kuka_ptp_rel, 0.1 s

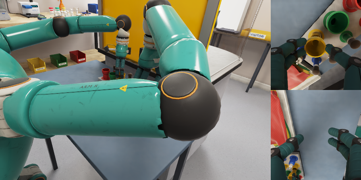R joints 120 96 -62 115 114 -105 -127, 424 -308 190, -1 0 -100, -100 2 1, 49, tips 0 -34 145, 12 33 147, -12 33 147. L joints 126 32 -73 65 -81 98 101, 572 -20 106, -4 -1 -100, 77 63 -4, 36, tips 0 27 145, 12 -26 146, -12 -27 146. Torso joints 345. Base. Camera 36 -594 470, 65 57 -50, 69 -72 7

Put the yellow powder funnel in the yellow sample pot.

R: GRIP(49.9)
L: PTP_REL {A1 -0.15, A2 0.24, A3 -0.14, A4 0.81, A5 -0.38, A6 -0.46, A7 0.46}
L: GRIP(21.4)
